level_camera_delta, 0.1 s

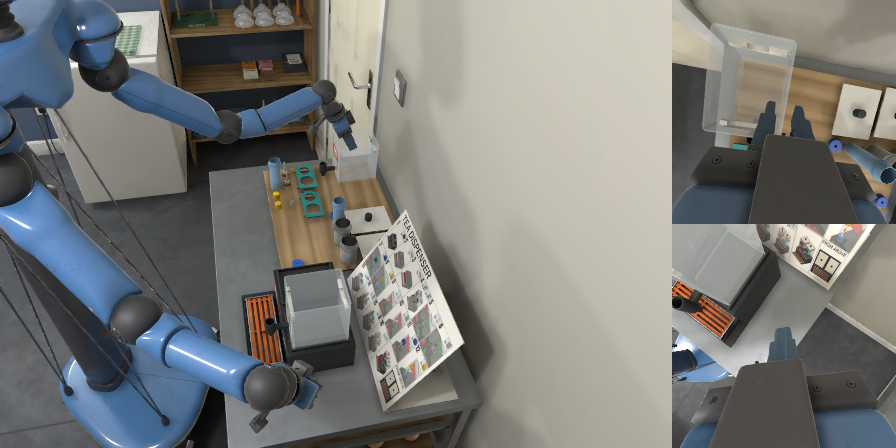R -26 994 537, 31 82 48, 84 0 -54, 0. L 79 1017 1434, 41 91 9, 21 0 -98, 24. Base. Camera 1194, 2 70 72, 100 -3 0

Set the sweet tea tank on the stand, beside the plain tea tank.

R500500500500500500501 L512524502 B500500500
